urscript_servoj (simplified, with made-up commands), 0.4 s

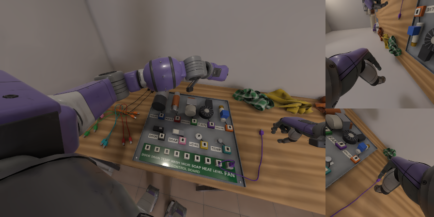R joints 34 40 -9 101 46 -79 -13, 492 -306 971, -1 -11 -99, 90 43 -6, 14, tips 14 27 124, 15 68 126, 6 44 74, -10 40 66. L joints 71 30 -65 94 27 -39 -29, 632 24 1078, 85 13 -51, -18 98 -4, 12, tips 15 -27 124, 15 -66 125, 7 -44 75, -10 -41 66. Torso joints 518. Base. Head 28 52. Camera 95 35 1406, 54 29 -79, 47 -88 0
right: servoj([0.5906, 0.7008, -0.1488, 1.7548, 0.8109, -1.3861, -0.2196])
right: rq_move(218)
right: set_thumb([0.014, 0.027, 0.124])
right: set_index([0.015, 0.068, 0.126])
right: set_middle([0.006, 0.044, 0.074])
right: set_ring([-0.010, 0.040, 0.066])
left: servoj([1.2447, 0.5207, -1.1370, 1.6325, 0.4675, -0.6812, -0.5034])
left: rq_move(222)
left: set_thumb([0.015, -0.027, 0.124])
left: set_index([0.015, -0.066, 0.125])
left: set_middle([0.007, -0.044, 0.075])
left: set_ring([-0.010, -0.041, 0.066])
set_torso([0.518])
set_base([0.000, 0.000, 0.0000])
set_head([0.4874, 0.9113])

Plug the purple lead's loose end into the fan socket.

right: servoj([0.5899, 0.5960, -0.0920, 1.7991, 0.5349, -1.5036, 0.2530])
right: rq_move(220)
right: set_thumb([0.015, 0.027, 0.125])
right: set_index([0.016, 0.067, 0.126])
left: servoj([1.3092, 0.5686, -1.1687, 1.6295, 0.6283, -0.6658, -0.5792])
left: rq_move(223)
left: set_middle([0.007, -0.043, 0.075])
set_base([0.000, 0.000, -0.0001])
